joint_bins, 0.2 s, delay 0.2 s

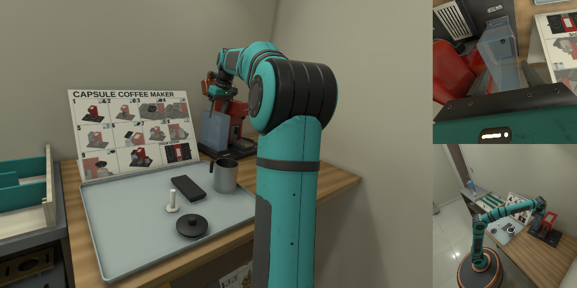R joints 35 14 75 7 81 -35, 707 -425 1041, 21 0 -98, 2 100 0, 68. Camera 28 239 1250, 66 -67 -34, -68 -73 9

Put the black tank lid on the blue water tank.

128 127 122 128 135 128 159
